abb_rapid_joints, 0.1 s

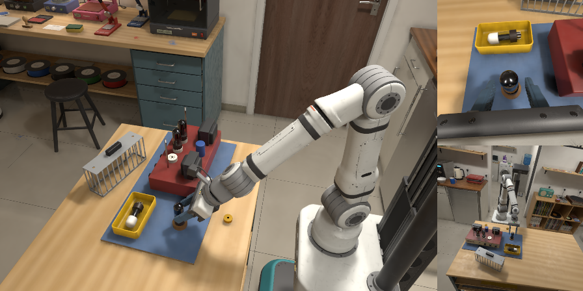R joints -26 1 129 -62 20 80, 527 153 935, 68 0 -73, 0 -100 0, 50. Torso joints 339. Base. Camera 315 731 1698, 14 -75 -65, -98 -21 2
MoveAbsJ [-26.1,0.7,129.5,-61.7,20.2,80.1], vmax, fine, tool0;
g_MoveTo 49.6;
Set_torso [339.4];
Set_base [0.0,0.0,0.0];

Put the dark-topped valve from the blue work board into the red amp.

MoveAbsJ [-25.6,2.1,129.3,-64.8,19.3,83.0], vmax, fine, tool0;
Set_base [0.2,0.0,0.0];
